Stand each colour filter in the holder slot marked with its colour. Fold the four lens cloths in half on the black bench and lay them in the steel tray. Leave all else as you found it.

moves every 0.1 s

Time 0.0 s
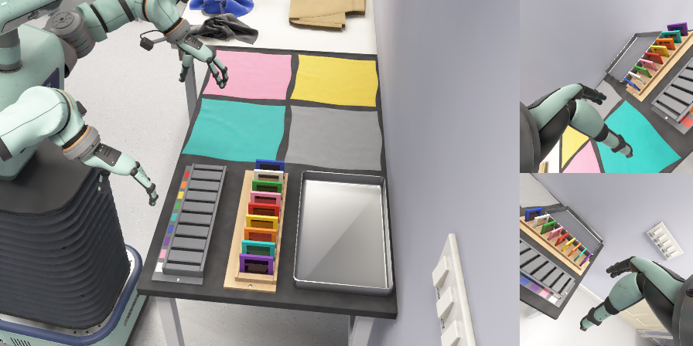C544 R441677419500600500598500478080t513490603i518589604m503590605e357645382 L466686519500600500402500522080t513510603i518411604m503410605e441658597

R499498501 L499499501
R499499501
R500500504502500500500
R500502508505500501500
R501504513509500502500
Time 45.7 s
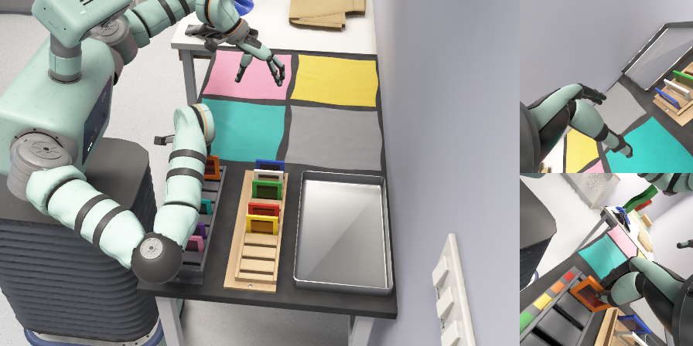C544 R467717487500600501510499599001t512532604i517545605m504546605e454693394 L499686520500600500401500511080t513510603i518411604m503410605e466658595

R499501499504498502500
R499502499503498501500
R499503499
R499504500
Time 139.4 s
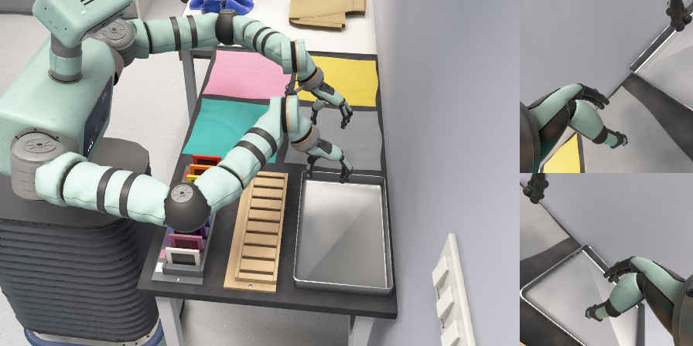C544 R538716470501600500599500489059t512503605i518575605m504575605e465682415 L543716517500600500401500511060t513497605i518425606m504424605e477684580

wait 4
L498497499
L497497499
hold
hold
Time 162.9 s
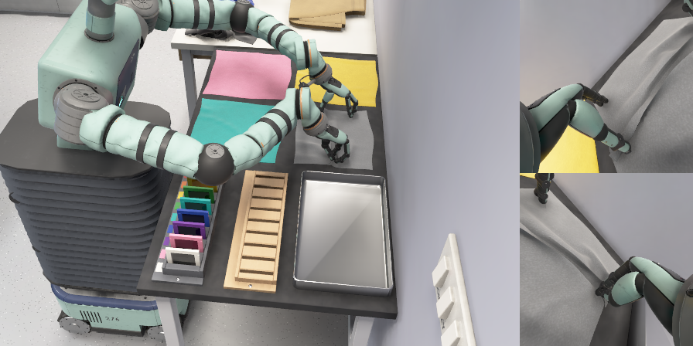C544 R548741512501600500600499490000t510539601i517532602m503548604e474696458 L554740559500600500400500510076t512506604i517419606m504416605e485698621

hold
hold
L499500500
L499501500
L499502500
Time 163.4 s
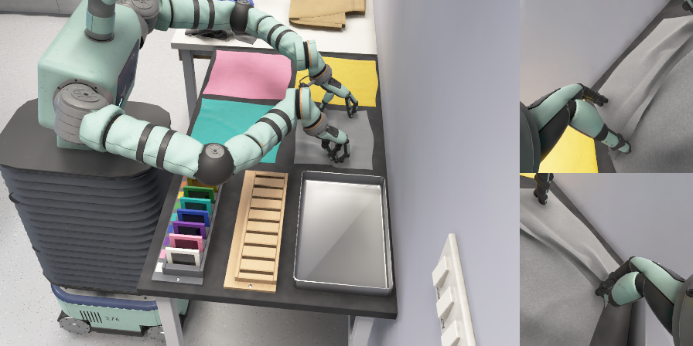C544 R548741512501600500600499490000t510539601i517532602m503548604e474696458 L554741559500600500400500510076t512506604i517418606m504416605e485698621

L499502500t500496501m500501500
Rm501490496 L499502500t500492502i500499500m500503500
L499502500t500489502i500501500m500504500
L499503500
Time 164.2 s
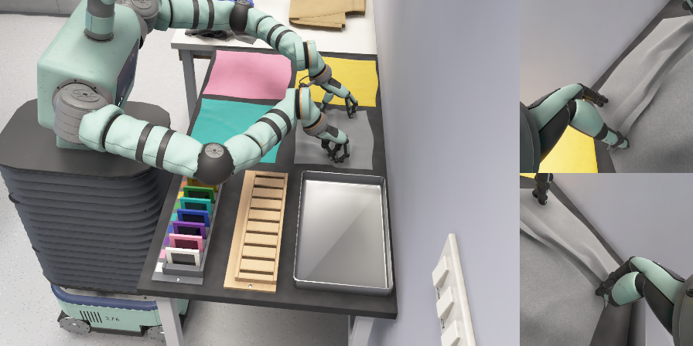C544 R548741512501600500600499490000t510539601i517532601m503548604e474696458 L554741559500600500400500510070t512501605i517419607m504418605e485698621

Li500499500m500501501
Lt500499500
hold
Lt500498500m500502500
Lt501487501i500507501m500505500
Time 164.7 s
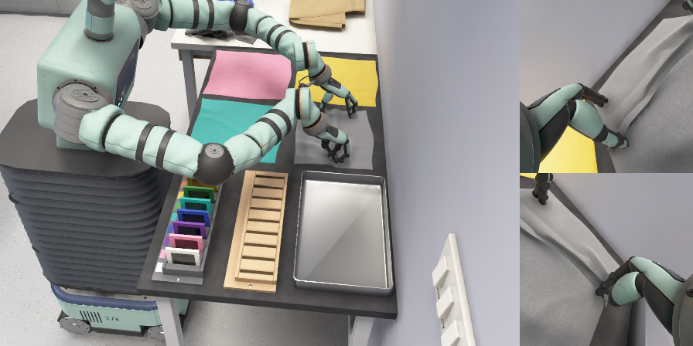C544 R548741512501600500600499490000t510539601i517532601m503548604e474696458 L554741559501600500400501510069t512500605i517418607m504418605e485698621

Lt501474500i500515502m500510500
Lt502467497i500520501m500512500
L499503500t502469496i500518500m500511500
Lt502476494i500516497m500508499
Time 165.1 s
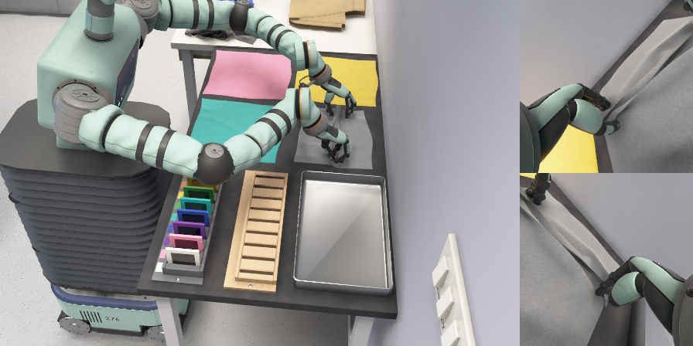C544 R548741512501600500600499490000t510539601i517532601m503548604e474696458 L554741559501600500400501510027t514470603i517430608m504431605e485698621

L498503500t502481491i500524493m500516497
Li500524493m500514497
Lt501488494i500523493m500516497
Lt500494498
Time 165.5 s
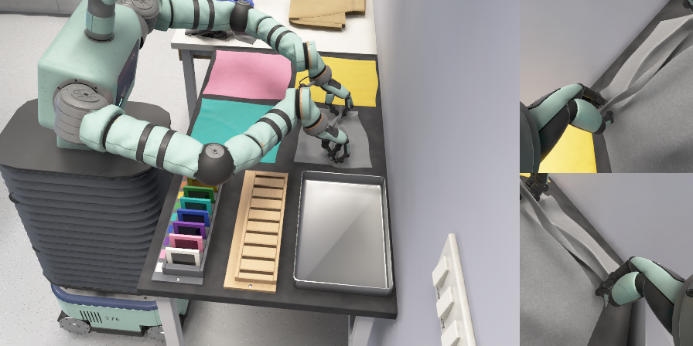C544 R548741512501600500600499490000t510539601i517532601m503548604e474696458 L554741559500600500400500510000t515458598i518447603m504447602e485698621

L498501500t500497500i499510498m500507500
Lt499500501i499508498m500504500
L499502500t499503502i500505499m500502500
L499503500t498505503i500504500m500502501
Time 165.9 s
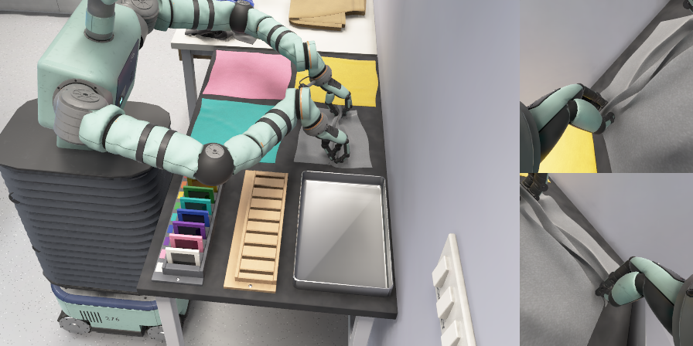C544 R548741512501600500600499490000t510539601i517532601m503548604e474696458 L554741559500600500400500510000t515461600i517447604m504449603e485698621

Lt498507503i500502500m500501501
Lt498506503i500501501m500500501
Lt499505502
Lt499504502i500500501
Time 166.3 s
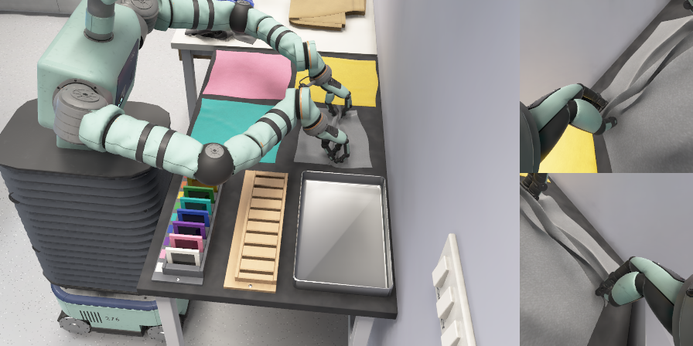C544 R548741512501600500600499490000t510539601i517532601m503548604e474696458 L554741559501600500400501510007t513468603i517448605m504450604e485698621

L498503500
hold
hold
hold
L498503500t500502500
hold
hold
Lt500502501
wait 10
Lt500501500m500501500
Lt501495499i500504499m500503500
L498502500t501489496i500508497m500505499
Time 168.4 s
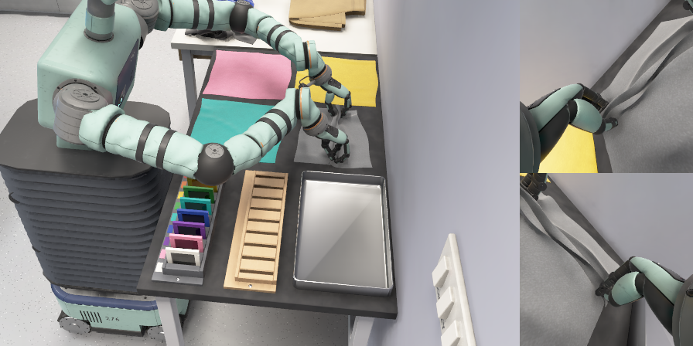C544 R548741512501600500600499490000t510539601i517532601m503548604e474696458 L554741559500600500400500510006t513468604i517448605m504450605e485698621

Lt502483494i500512496m500506498
Lt501487494m500506497
L498502500m500506498
Lt501488495
hold
Li499509497
L499503500t501487495
Lm501505498
hold
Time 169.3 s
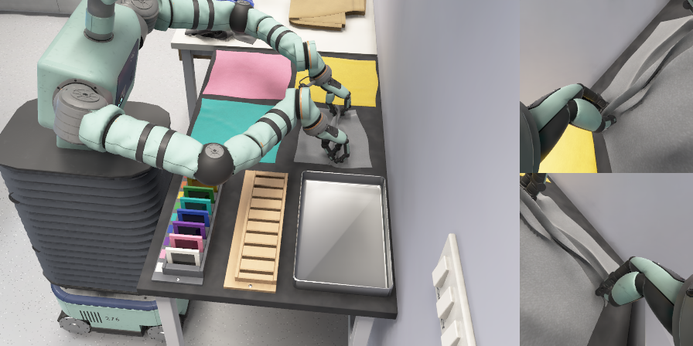C544 R548741512501600500600499490000t510539601i517532601m503548604e474696458 L554741559500600500400500510000t513464603i517451604m504453604e485698621

Li500510496
Lm500505498
Lt501487494
Rt506521489i498488492m501490496
Rt505509497i500499500m501500500 Lt500498500i499500501m500496502
Rt502478506i502527507m501521504 Lt499524504i500478504m500479504
Rt501457504i503549504m501534503 L498503500t499543501i500465501m500460501
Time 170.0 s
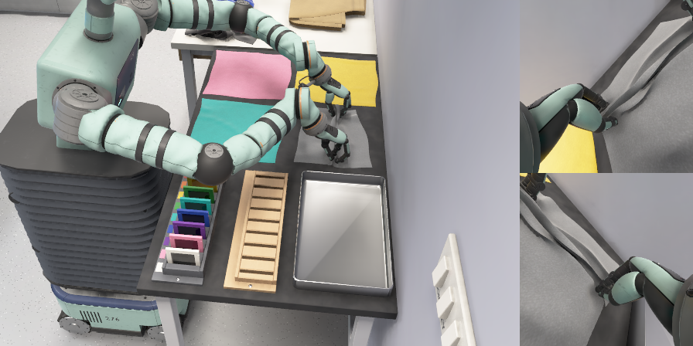C544 R547741512501600500600499490003t511534604i519543606m503555605e474696458 L554741559501600500400501510015t513473606i517447607m504445606e485698621

Rt501453501i500552500m501540501 Lt500544499i500459498m500462501
Rt503453493i498546494m501534497 Lt500538493i500462493m500468498
Rt504466490i496534489m501525494 Lt501526491m500472495
Rt504477490i496524489m500517494 Lt500512495i500497499m500471494
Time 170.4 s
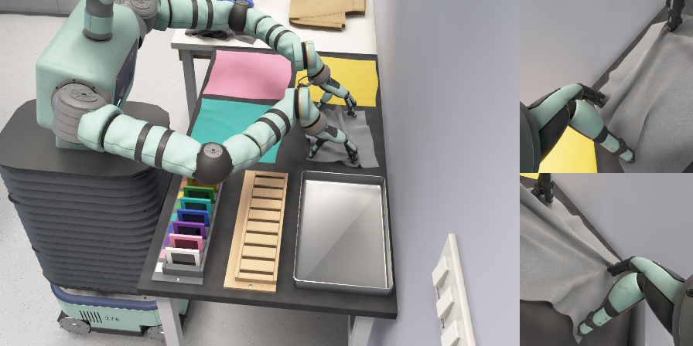C544 R548741512501600500600499490080t514481600i517596601m504597603e474696458 L553741559501600500400501510080t513519600i517405602m504416605e484698621

Rt500501500 Lt500497501i500504502m500473494
Rt498509504i499505497m500501499 Lt499491504
Rt498512506i500501500m501497502 L499500500i500504501
Ri500497502m501494503 Lt500493503i500504501m500508503
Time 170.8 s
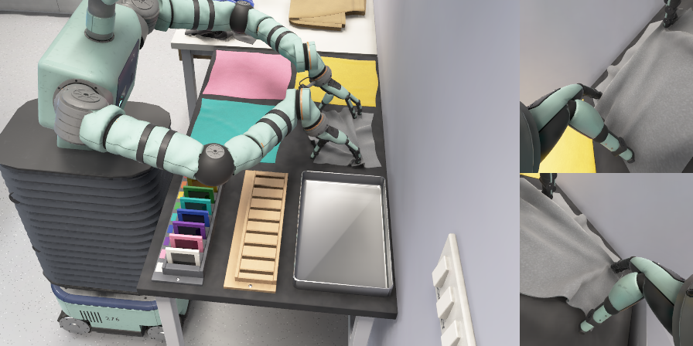C544 R548741512500600500600500490080t513487603i516602598m503601601e474696458 L554742559500600500400500510080t513515602i517409603m504394600e485699621

R499500500i501495503m501492503 Lt500493503i500504502m500514505
R499502500i501493504m500491503 Lt500493503m500514505
R499503500i501492504m500491503 L499501500t500493503i501504502m500510503
Ri501492504m500490503 Lm500510502
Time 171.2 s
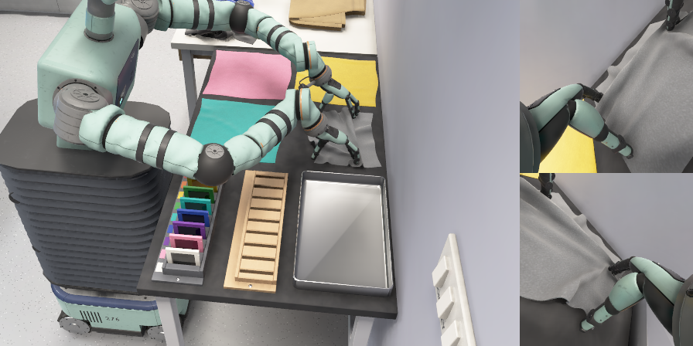C544 R548742512501600500600499490080t513488603i517594602m503597603e474696458 L554741559500600500400500510080t513511603i518411604m504404604e485698621

Rt500502501i500493503m500489503 Lt500495502m500510502
Rm500488503 Lm499511502
Rm500487503 Lt499495501
Rt500503501i500497501m500486503 Li500501500m499511502
R498502500m500485503 Lm500511502
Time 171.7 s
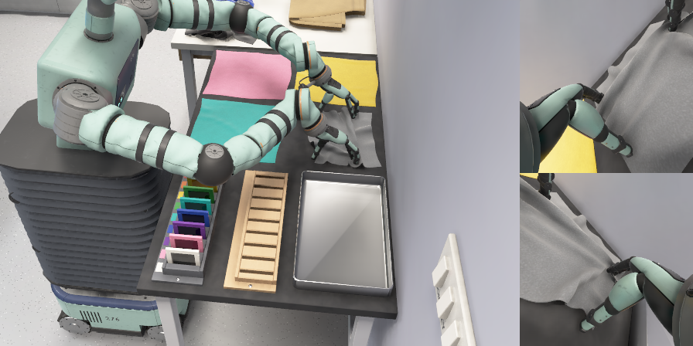C544 R548742512502600500600498490080t513488603i517590604m503596604e474696458 L554741559501600500400501510080t513510603i518413605m503407604e485698621

Ri500497501m500484503 Lm500511502
Rm500484503 L498502500t500497501i500498499m500512502
Rt501503501m500484503
Rm500483502 Li499496499
Ri501500500 L498502500t500498501m500511502
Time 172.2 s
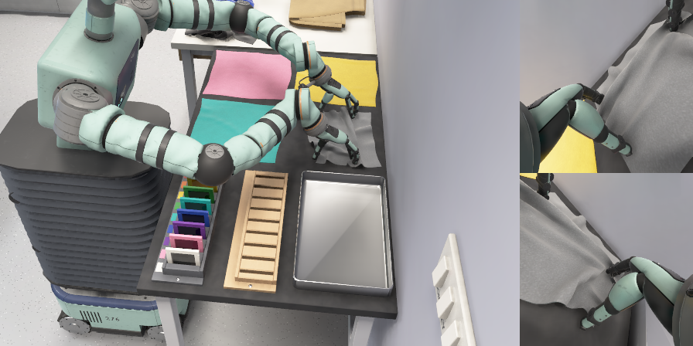C544 R548741512502600500600498491080t513490604i518587605m503592605e474696458 L554741559501600500400501510080t513509604i518414605m503409605e485698621

R497502500m500483502 Li500495498
L499501500t500499500i500497499m501511502
Rt500501500i500501499 Li500498500
Ri499502499 L498502500t500500499
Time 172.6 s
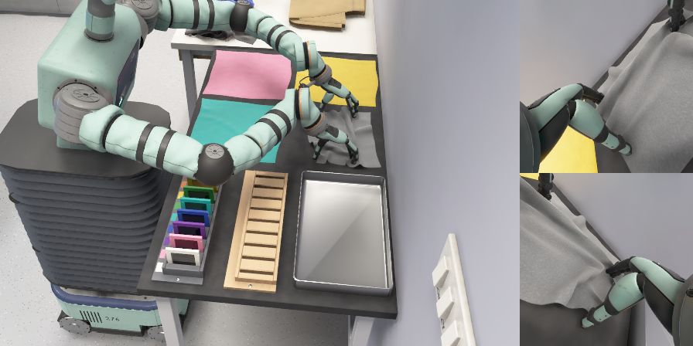C544 R548741512502600500600498490080t513491604i518587604m503589605e474696458 L554741559501600500400501510080t513508604i517411604m504411605e485698621

Rt500499499 Lt500501500
R498502500t500499500
Rt500498500i500501500 Lt500501500
R497502500 Lm500509501
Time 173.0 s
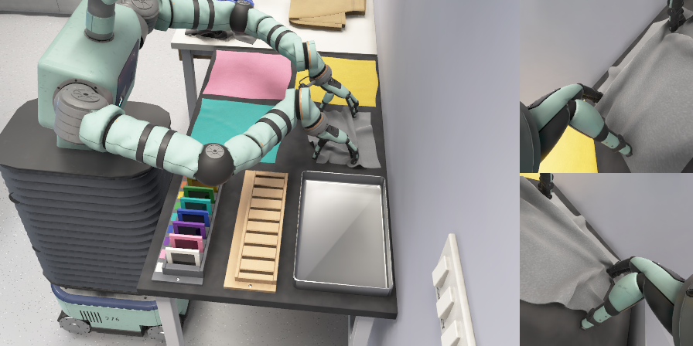C544 R548741512502600500600498491080t513490603i518589604m503588606e474696458 L554741559501600500400501510080t513509604i517411604m504411605e485698621

Lt500501499
Rm501488501
Lt500501499
Lt500501500m500508501
Rm500489501
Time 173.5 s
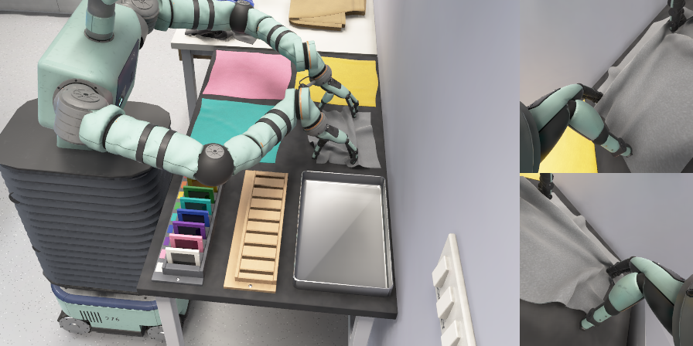C544 R548741512502600500600498490080t513489603i518589604m504588606e474696458 L554741559501600500400501510080t513511603i517411604m503411605e485698621

Ri500501499m500490501
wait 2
Rm500491501
Ri500499500 Lm500508501
Ri500498501
Rm500492501
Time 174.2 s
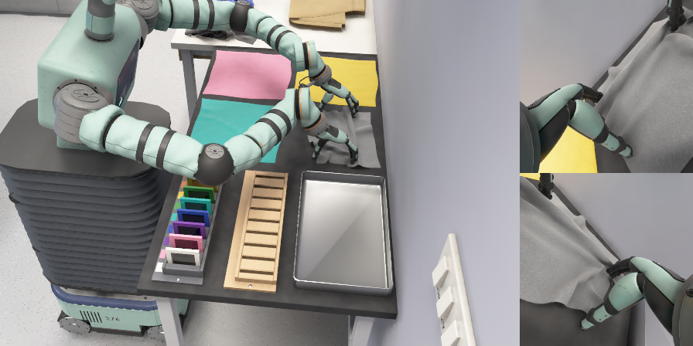C544 R548741512502600500600498490080t513489603i518588604m504588606e474696458 L554741559501600500400501510080t513511603i517411604m503411605e485698621

Ri500500501
Ri500501500 Lm500507501
Rm500493501
hold
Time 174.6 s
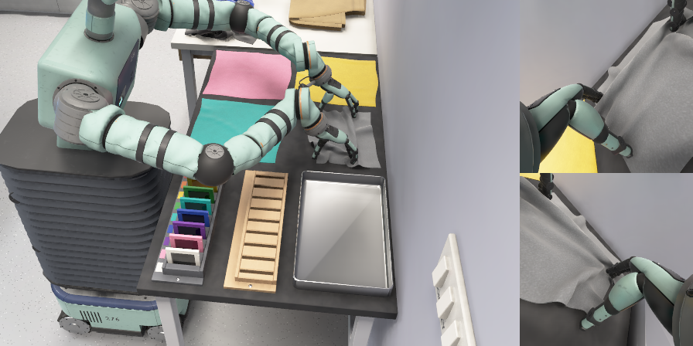C544 R548741512502600500600498490080t513489603i518588605m504588605e474696458 L554741559501600500400501510080t513511603i517411604m503411605e485698621

hold
Rm500493501
Rm500494501
hold
hold
Rm500494501 Lm500507502
hold
Rm500495501
hold
hold
hold
Rm500495501
hold
Lm501507501
hold
Rm500496501
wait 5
Lm500506500
hold
hold
Rm500497501
hold
hold
Lm500507502
hold
hold
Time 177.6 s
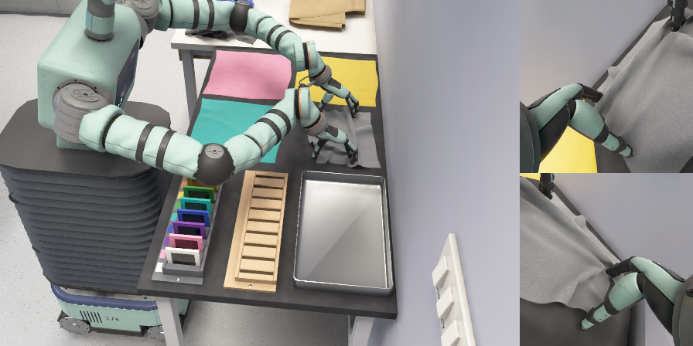C544 R548741512502600500600498490080t513489603i518587605m503589605e474696458 L554741559501600500400501510080t513511603i517411604m503410605e485698621

hold
hold
Rm500497501
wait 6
Rm500498501
hold
hold
R499501500 L498500500
R499500500 L498497500
R499497500 L499493500
R499493500 L499488500m500504501
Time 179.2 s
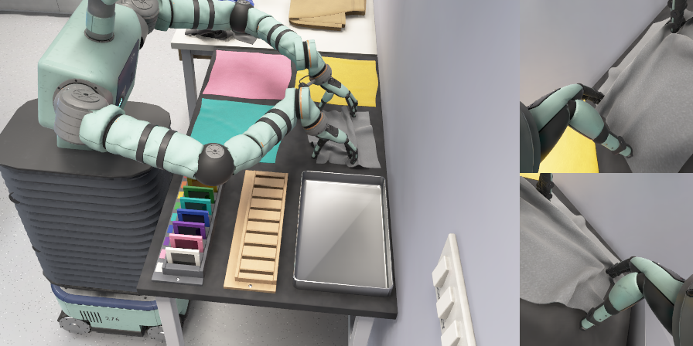C544 R548741512501600500600499490080t513489603i518587605m503589606e474696458 L554740559500600500400500510080t513511603i517411604m504416606e485698621

R499489500m501499500 L498482500501500501500m500497499
R498486500500500501500m500501499 L496479500m500494499
R498485500500500501500m500502499 L491482501
R497486500 L486487502
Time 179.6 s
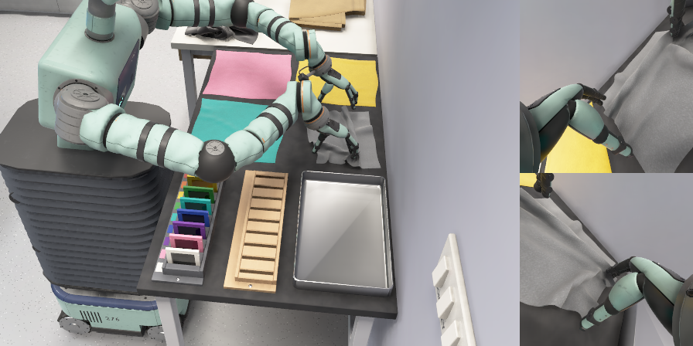C544 R548736513500600500600500490080t513489603i518587605m504589605e475693458 L552733559499600501400499510080t513511603i517411604m504412606e485694622

R496487501 L482491503
R493488502500500501500 L480494503
R491490502 L479495504
R489492503 L480495503
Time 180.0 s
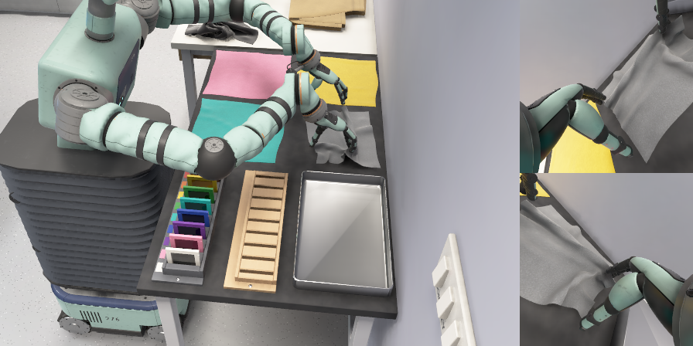C544 R546731513499600500600501490080t513489603i518587605m504590605e475691457 L544730561500600501400500510080t513511603i517411604m504411606e483692628

R490494503 L483496502
R492496502 L486497502
R494497501 L490497502
R496498501 L494497500
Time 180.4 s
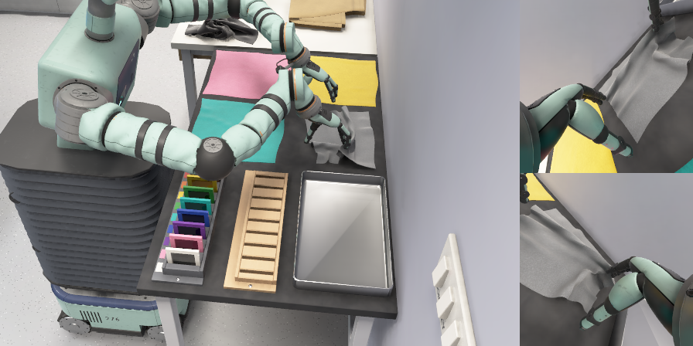C544 R542729514499600500600501490080t513489603i518587605m504590605e475690456 L538729562500600501400500510080t513511603i517411604m504411606e482692631

L497498500
R498498500
hold
hold
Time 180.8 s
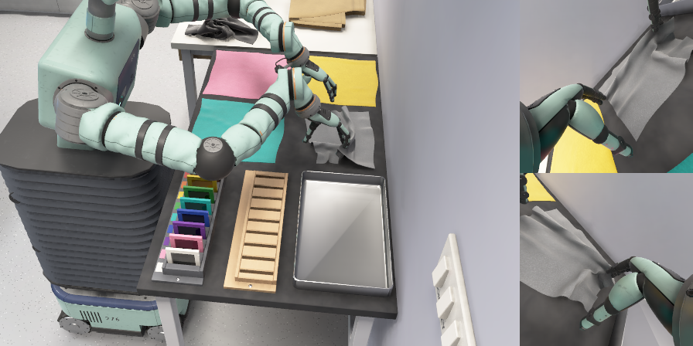C544 R542729515499600500600501490080t513489603i518587605m504590605e475690456 L538729562499600501400499510080t513511603i517411604m504411606e481691631

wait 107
Rm500499500
Ri499502499m500487500
Ri497502499m500460488
Ri496502499m501454471
Ri496502499m502465461
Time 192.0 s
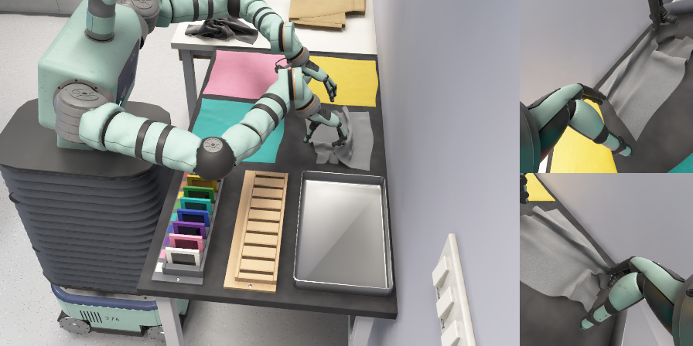C544 R542729515499600500600501490067t513489603i515587605m503552593e475690456 L538729562499600501400499510080t513511603i517411604m504411606e481691631

Rm502485470
hold
Rm500499494
hold
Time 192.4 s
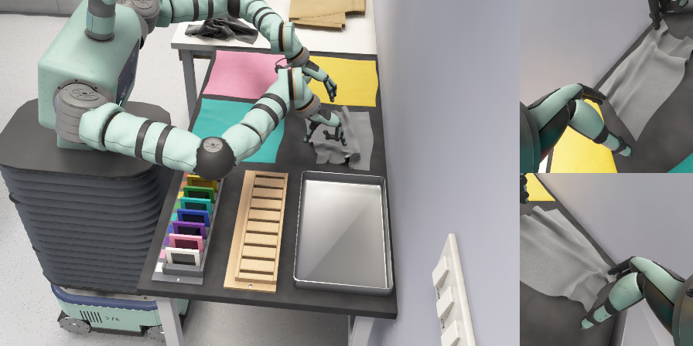C544 R542729515499600500600501490061t513489603i513588604m505537563e475690456 L538729562499600501400499510080t513511603i517411604m504411606e481691631

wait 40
Lm500499500
Lm500501500
Li499500500m500516498
Li497500500m500541485
Li496500500m501548466
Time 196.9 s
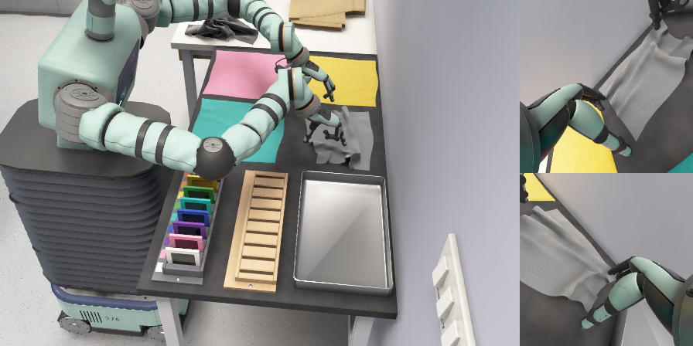C544 R542729515499600500600501490061t513489603i513588604m505537562e475690456 L538729562499600501400499510072t513511603i515410604m503441598e481691631

Lm502532461
Li498501500m501513473
hold
Lm500501496
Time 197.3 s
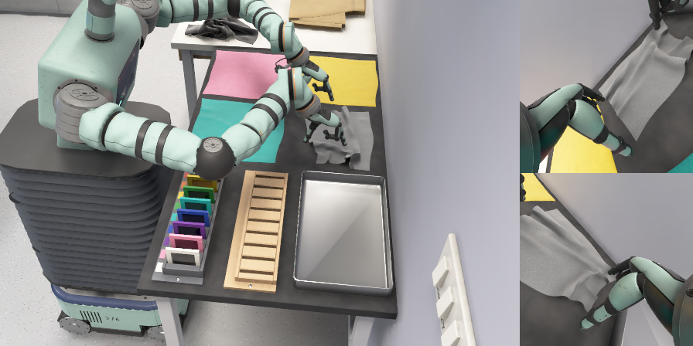C544 R542729515499600500600501490061t513489603i513588604m505537562e475690456 L538729562499600501400499510061t513511603i513411604m505464563e481691631

hold
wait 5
R499499500t500504501i500496501 L499499499t500491502i500509502
R500499500t500510501i500490501 Lt500485502i500515502
R501500499500499500500t500512501i500489501 L500500498t500484501i500515501
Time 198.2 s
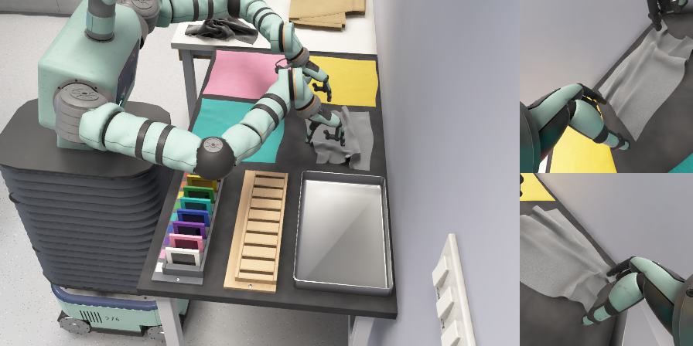C544 R542730515499600500600501491050t513496605i513581605m505537562e475690456 L538729562499600501400499510045t513500605i513423606m505464562e482691631

R502501499500497499500t500513500i500487500 L500501497t500489500i500511500
R502502498501497499500t499512500i500488500 L501501497499501500500t500491500i500508500
R503502498501497500500t499503500i500497500 L501502496t500495500i500504500
R504502499500496499500t500514499i501487499m500500499 L501503495t500496500i500503500
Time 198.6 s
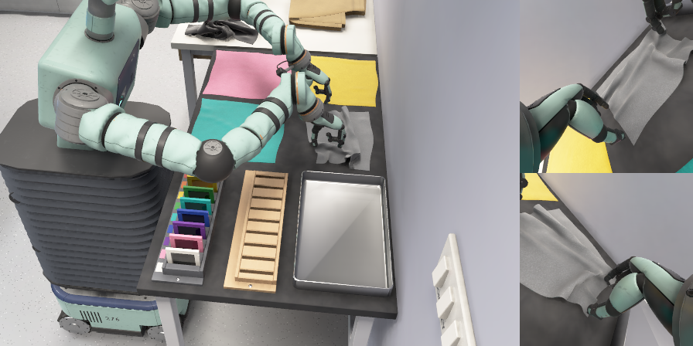C544 R544731514499600500600501496034t512507605i513570605m505537562e474691456 L539731560499600500401499511030t513490605i513432606m505464562e482693630

R503502499500496499500t500504500i500497500m500499500 L501503496
R502503498500497500500t500503500 L501503497t500498500i500505500
R502503499500497500500m500500501 L500504497t500499500i500501500
R501504500 L500505498500500499500t500496499i500505499
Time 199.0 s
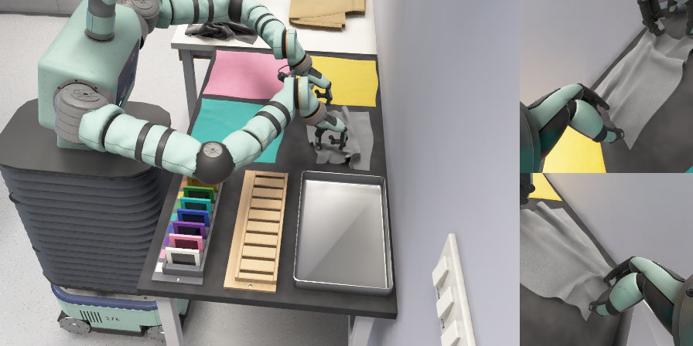C544 R546733514500600500600500501026t513512605i513566605m505536562e474693456 L540733559499600500401499511026t513488605i513435606m505464562e482694628

R500505500 L500505499t500500499i500498500
R500505499 L499505499t500501500i500498500
R499504500 L498504499
R498504500 L499504500
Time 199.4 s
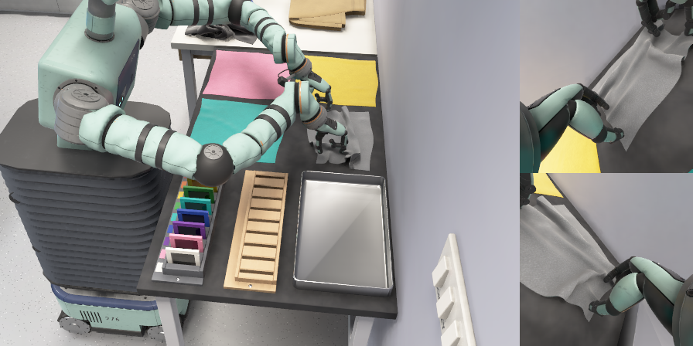C544 R546736514500600500600500501027t512512605i513566605m505537563e474694456 L540736558500600500401500511027t513488604i513434605m505464562e482696628

R498505500 L499505500
R499505500 L499505500
R499505500 L499504500
R499504500 L499503500
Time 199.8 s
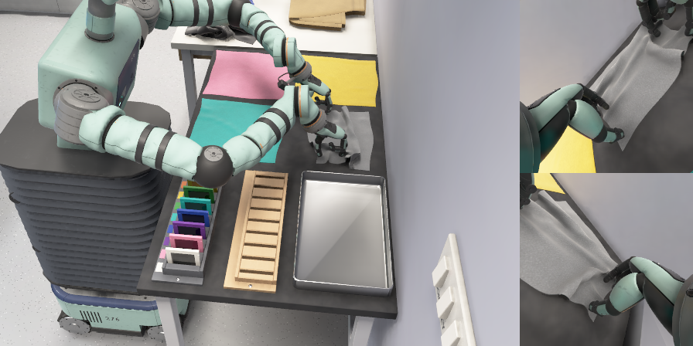C544 R546739514500600500600500501027t512512605i513566605m505537563e474696456 L540739558500600500401500511027t513488605i513433605m505464562e482697628

R499502499 L498503499
R498501499
L499500500
hold
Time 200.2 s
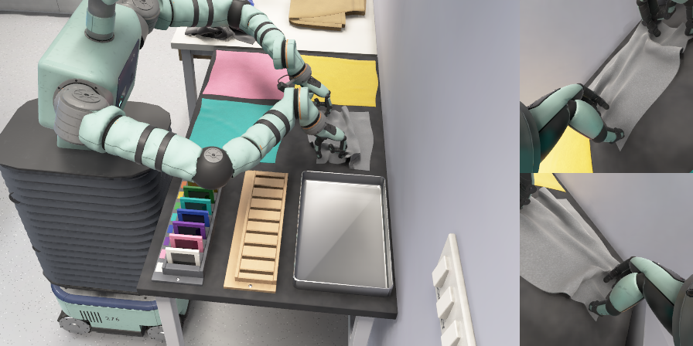C544 R546740514500600500600500501027t512512605i513566605m505537563e474697456 L540740558500600500401500511027t513488605i513433605m505464562e482698628

R499498500
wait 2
R499499500
R499500500 L499499500
R499501500 L499501500
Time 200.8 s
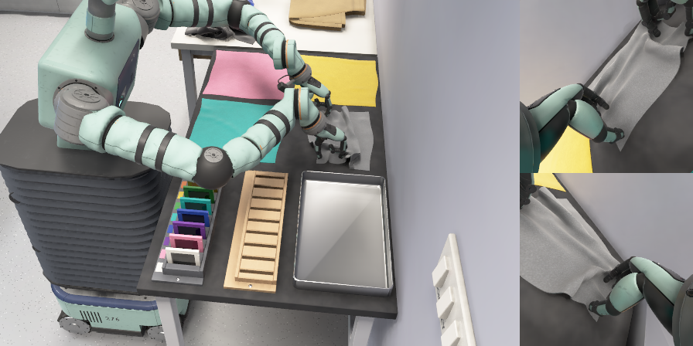C544 R546741514500600500600500501027t512512605i513566605m505537563e474697456 L540740558500600500401500511027t513488605i513433605m505464562e482698628

L499501499
R498500499 L499501499
L499501500
L499502500
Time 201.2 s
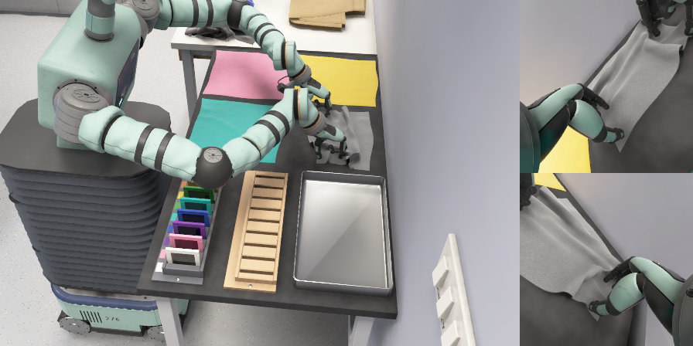C544 R546741514500600500600500501027t513512605i513567605m505537563e474697456 L540741558500600500401500511027t513488605i513433605m505464562e482699628

R499501500
hold
hold
L499501500
hold
Rt501498500i500499500
hold
Lt500499500
hold
hold
R499500499t500505500i500495500 Lt500495500i500505500
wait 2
Rt500505500i500495500 Lt500495500i500505500
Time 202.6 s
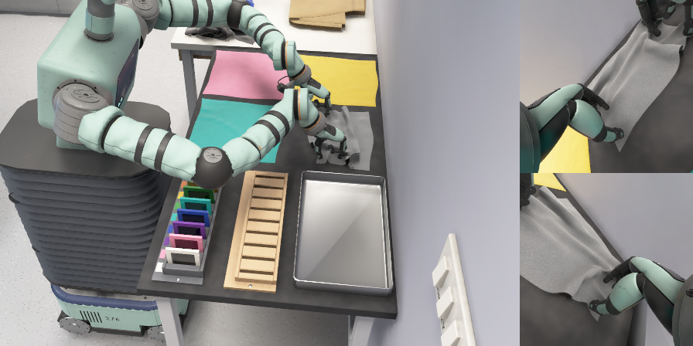C544 R546741514500600500600500501023t513515605i513564606m505537563e474697456 L540741558500600500401500511025t512487605i513435606m505464562e482699628

Ri500495500 Li500505500
R499501500t500505500i500494500 Lt500494500i500506500
Rt500505500i500494500
Rt500505500i500493500 L499502500t500494500i500507500
Rt500506500i500497500 Lt500494500i500507500
R499501500 Lt501497499i501504499
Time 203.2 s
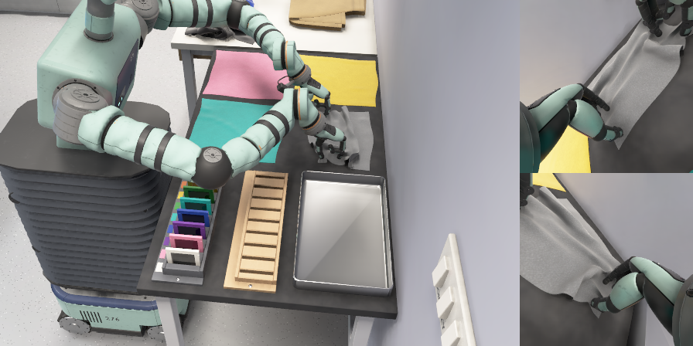C544 R546741514500600500600500501018t512519605i512563606m505537563e474697456 L540741558500600500401500511022t512485605i512437606m505464562e482699628

Rt500506499 Lt501491498i501510498m500500499
Rt501507499i501497499 L499501500t501487498i502514497m500500497
R500500499 L499501500t501487497i501514497
Rt500505500 Lt501490498i501509498m500500497
